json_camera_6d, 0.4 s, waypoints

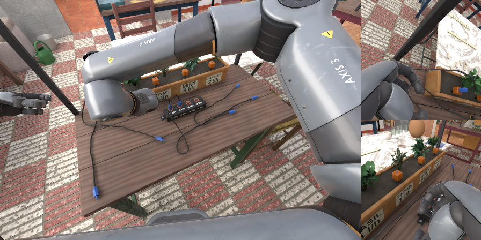R -138 -47 523, -31 27 91, 77 -48 41, 14, tips 17 25 108, 26 68 109, 6 43 74, -13 41 66. L -388 -52 443, 89 2 45, 44 18 -88, 13, tips 17 -26 108, 26 -67 108, 6 -44 75, -13 -40 66. Base. Camera 1330, 0 -60 -80
{"right": {"position": [-0.138, -0.047, 0.523], "rotation": [-0.552, -0.831, 0.061, 0.773, -0.483, 0.411], "gripper": 0.014, "thumb": [0.017, 0.025, 0.108], "index": [0.026, 0.068, 0.109], "middle": [0.006, 0.043, 0.074], "ring": [-0.013, 0.041, 0.066]}, "left": {"position": [-0.388, -0.052, 0.443], "rotation": [0.099, -0.984, -0.151, 0.442, 0.180, -0.879], "gripper": 0.013, "thumb": [0.017, -0.026, 0.108], "index": [0.026, -0.067, 0.108], "middle": [0.006, -0.044, 0.075], "ring": [-0.013, -0.040, 0.066]}, "base": [0.000, 0.000, 0.000]}

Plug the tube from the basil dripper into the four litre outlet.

{"right": {"position": [-0.094, 0.023, 0.545], "rotation": [-0.748, -0.561, 0.355, 0.664, -0.619, 0.421], "gripper": 0.014, "thumb": [0.017, 0.025, 0.108], "index": [0.026, 0.067, 0.109], "middle": [0.006, 0.044, 0.074], "ring": [-0.013, 0.041, 0.066]}, "left": {"position": [-0.388, -0.052, 0.443], "rotation": [0.099, -0.984, -0.151, 0.442, 0.180, -0.879], "gripper": 0.014, "thumb": [0.017, -0.026, 0.108], "index": [0.026, -0.068, 0.109], "middle": [0.006, -0.044, 0.075], "ring": [-0.013, -0.040, 0.066]}, "base": [0.000, 0.000, 0.000]}
